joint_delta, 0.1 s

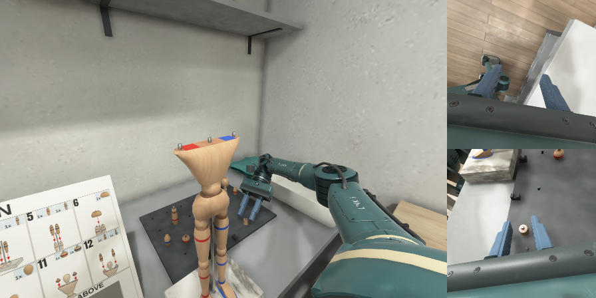R joints 80 61 -97 43 -39 107 -122, 439 -446 42, -21 76 -61, 97 26 -1, 33. L joints 126 4 99 126 -114 -61 -25, 182 511 101, 1 0 -100, 99 10 1, 66. Torso joints 295. Base. Head -40 20. Camera 101 -60 464, 72 -60 -34, -64 -77 0

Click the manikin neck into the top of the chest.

R481494501496502487488500 B500500500 E500500
